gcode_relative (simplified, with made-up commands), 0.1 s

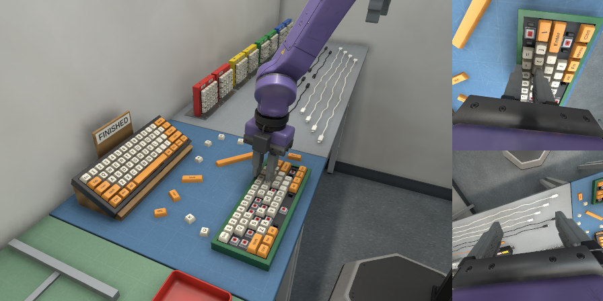R 351 -60 1146, 0 0 -100, 0 100 0, 94. L 444 337 863, 4 4 -100, -100 -3 -4, 22. Camera 196 877 1320, 45 -69 -56, -84 -54 0

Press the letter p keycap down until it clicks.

T2 G91 G1 X1.2 Y-0.6 Z11.0 A0.0 B0.0 C0.0 S22.3
